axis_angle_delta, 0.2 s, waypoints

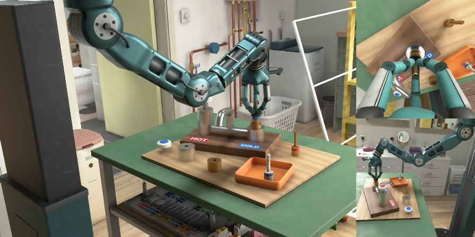R 648 -33 156, 0 0 -100, -82 -57 0, 4, tips 0 -11 152, 9 5 152, -8 5 152. Base. Camera -512 -925 631, 63 70 -32, 73 -68 -6

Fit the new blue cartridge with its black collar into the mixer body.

position: 0.0 0.0 -0.8; rotation: -0.94 -0.33 -0.07 0.2; gripper: 0.0; thumb: 0.0 0.7 -0.4; index: -0.9 -0.8 -0.6; middle: 0.9 -0.7 -0.6
base: 0.0 0.0 0.0
